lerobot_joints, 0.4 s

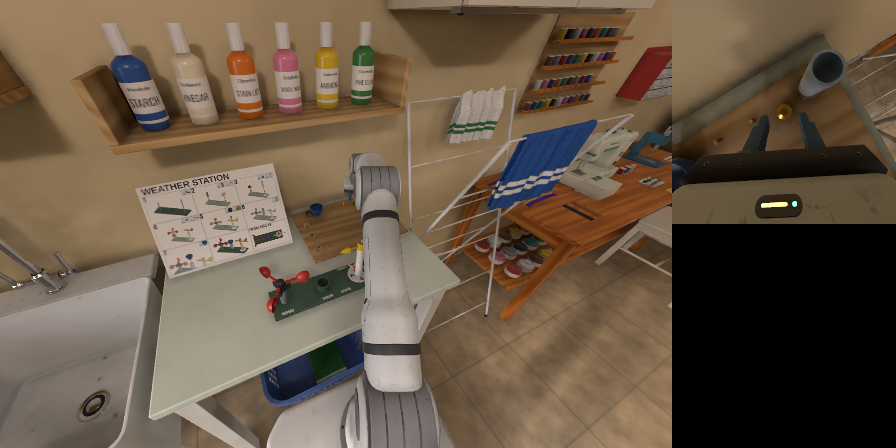R joints 21 57 56 -1 44 2, 802 -285 51, 35 -14 -93, -38 -92 0, 42. Torso joints 500. Base. Camera 3 119 660, 71 -27 -65, -36 -93 0
{"j1.pos": 20.9, "j2.pos": 57.4, "j3.pos": 56.4, "j4.pos": -0.8, "j5.pos": 44.2, "j6.pos": 2.2, "grip.pos": 39, "t1.pos": 499.8, "forward.pos": 0.0, "left.pos": 0.0, "turn_left.pos": 0.0}

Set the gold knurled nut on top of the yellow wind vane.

{"j1.pos": 20.8, "j2.pos": 57.9, "j3.pos": 56.1, "j4.pos": -0.9, "j5.pos": 43.8, "j6.pos": 2.3, "grip.pos": 39, "t1.pos": 499.7, "forward.pos": 0.1, "left.pos": 0.0, "turn_left.pos": 0.0}
